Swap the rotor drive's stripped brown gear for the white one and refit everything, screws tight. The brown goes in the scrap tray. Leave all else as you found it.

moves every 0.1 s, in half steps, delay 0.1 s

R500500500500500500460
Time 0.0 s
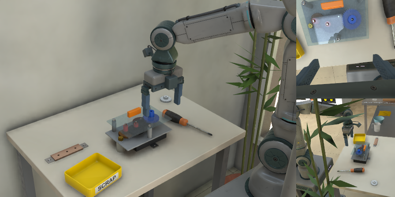C530 R517656505500600500580500560110e599574478

R500492500500502500460
R500480500500504500460
R493484504500508500460
R480504509500514500460
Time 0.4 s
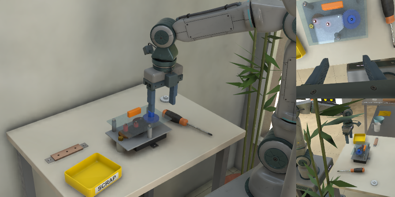C530 R517653505500600500581500559053e600574478

R468534514500524500478
R461560518500532500500
R468570514500534498500
R480568509500530500500
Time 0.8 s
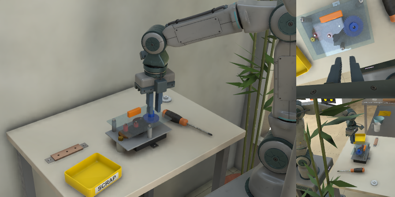C530 R511662508500600500591500542016e593575482

R493552504500522502500
R498534500500512500500
R500518500500528500500
R500508500500564500500
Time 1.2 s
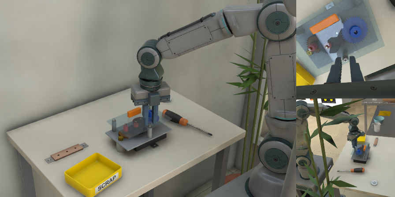C530 R509672509501600500596499528016e586576486

R502500500500588500500
R500498500500596500500
R500498500500598500500
R500500500500596500500
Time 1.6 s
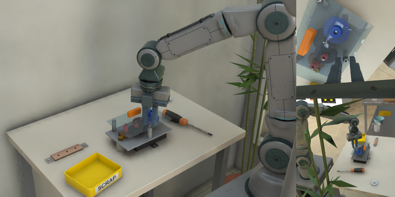C530 R509673509500600500594499465016e586577486

R500500500502572500500
R500500500502534500500
hold
hold
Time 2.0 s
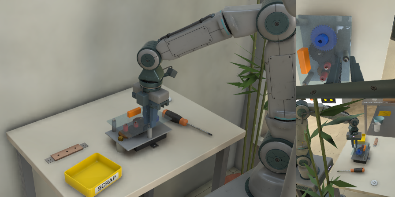C530 R509673509500600500571500430016e586577485

R500502500
R500504498500500500484
R500504498
hold
hold
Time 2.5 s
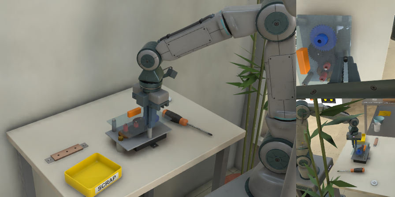C530 R509673509500600500571500430008e586577485

R500500500500492500500
R500500500498456500500
R500500500498416500500
R500500500500398500500
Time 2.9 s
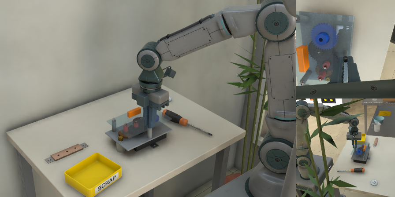C530 R509673509500600500580500440008e586577486

R500500500500394502500
R500500500498392500500
R500500502500392500500
R499500502500394500500
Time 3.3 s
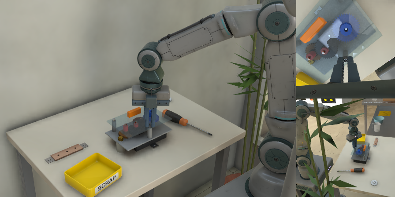C530 R509673509500600500599500513008e586577486

R500500500500394500500
R500500500500392500500
R500500500498392500500
R500500500498394500500
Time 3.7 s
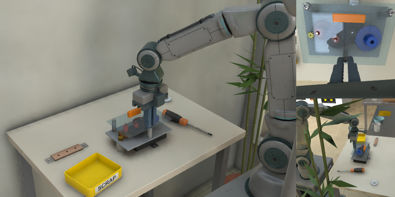C530 R509673509500600500561500579008e586577487

R500500500500394500500
R500500500500392500500
R500500500500392500500
R500500500500394500500
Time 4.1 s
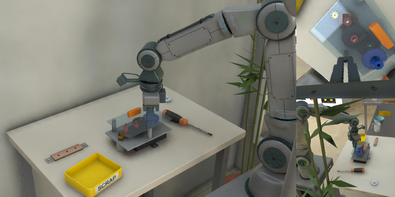C530 R509673509500600500487500599008e586577487

R500500500500394500500
R500500500498392500500
R500500500498392500500
R500500500500394500500
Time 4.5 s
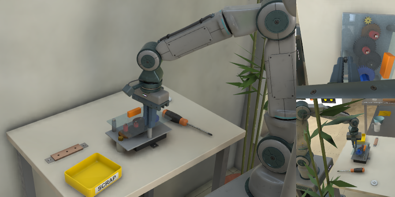C530 R509673509501600500420501560008e586577488

R500500500500394500500
R500500500498394500500
R500500500498392500500
R500500500500392500500
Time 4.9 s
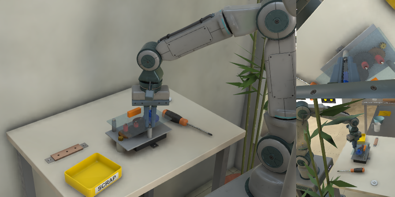C530 R509673509501600500401501486008e586577489

R500500500500394500500
R500502500498394500500
R500502500498408500510
R500502500498482500507
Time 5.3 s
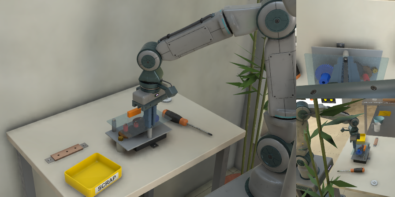C530 R509673509501600500440501420008e587577490

R500502500500564500500
R500500500500606500500
R500498500502614500500
R500498500502612500500
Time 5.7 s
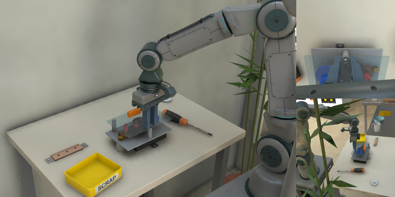C530 R509673509500600499422500437018e587577490

R500500500502612500500
R500500500500614500500
R500500500500614500500
R500500500502612500500
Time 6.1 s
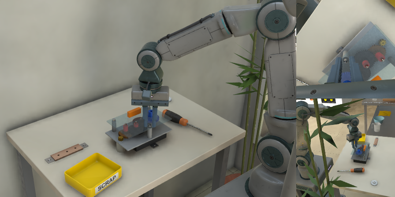C530 R509673509501600500401501516015e586577489

R500500500502612500500
R500498500500612500500
R500498500500614500500
R500500500500612500500
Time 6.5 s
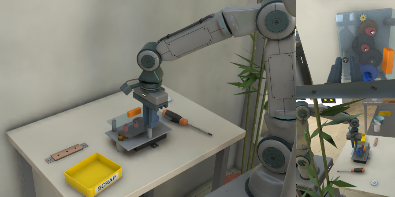C530 R509673509500600500445500583015e586577488

R500500500502612500500
R500500500502612500500
R500500500500614500500
R500500500500614500500
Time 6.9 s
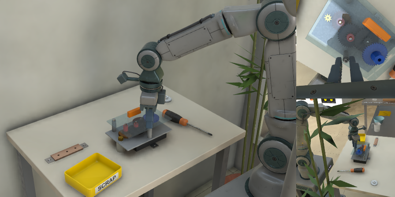C530 R509673509500600500524500597015e586577487

R500500502500612500500
R500500500500612500500
R500500500500614500500
R500500500500614500500
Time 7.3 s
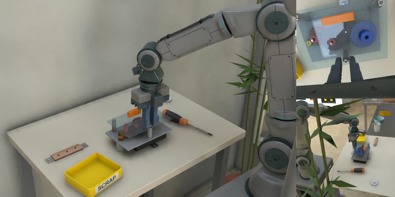C530 R509673509500600500588500547015e586577486

R500500500500612500500
R502500500500612500500
R502500500500612500500
R500500500500612500500
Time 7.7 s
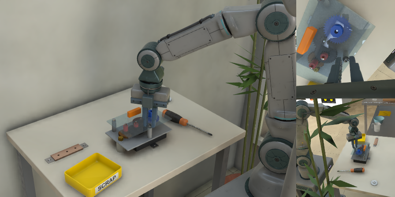C530 R509673509500600500594500466015e586577486

R500500500500612498500
R500500500500614498500
R500500500502606500500
R500500500502566500500
